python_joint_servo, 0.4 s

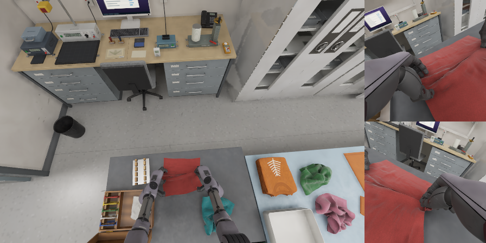R joints -10 -7 59 52 -16 -50, 298 -103 816, 3 31 -95, 100 8 6, 0, tips 14 46 125, 21 52 126, 5 48 123, -12 43 55, -28 40 51. L joints -13 -6 62 55 -15 -52, 283 117 817, 4 -30 -95, -100 7 -7, 43, tips 16 -18 124, 23 -76 126, 5 -76 125, -11 -40 66, -27 -37 59. Torso joints 777. Base. Camera 220 -2 1867, 41 -1 -91, -3 -100 0
right.servo_j([-0.175, -0.131, 1.026, 0.911, -0.272, -0.866])
right.gripper.move(0.000)
right.move_thumb(0.014, 0.046, 0.125)
right.move_index(0.021, 0.052, 0.126)
right.move_middle(0.005, 0.048, 0.123)
right.move_ring(-0.012, 0.043, 0.055)
right.move_little(-0.028, 0.040, 0.051)
left.servo_j([-0.225, -0.113, 1.075, 0.960, -0.260, -0.906])
left.gripper.move(0.043)
left.move_thumb(0.016, -0.018, 0.124)
left.move_index(0.023, -0.076, 0.126)
left.move_middle(0.005, -0.076, 0.125)
left.move_ring(-0.011, -0.040, 0.066)
left.move_little(-0.027, -0.037, 0.059)
torso.move(0.777)
base.move(0.000, 0.000, 0.000)

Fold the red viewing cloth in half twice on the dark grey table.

right.servo_j([-0.178, -0.130, 1.026, 0.913, -0.274, -0.867])
right.move_thumb(0.019, 0.073, 0.112)
right.move_index(0.020, 0.035, 0.119)
right.move_middle(0.005, 0.040, 0.119)
right.move_ring(-0.012, 0.042, 0.056)
right.move_little(-0.027, 0.039, 0.051)
left.servo_j([-0.224, -0.111, 1.066, 1.019, -0.254, -0.965])
left.gripper.move(0.036)
left.move_thumb(0.015, -0.021, 0.124)
left.move_index(0.023, -0.071, 0.126)
left.move_middle(0.005, -0.072, 0.125)
torso.move(0.775)
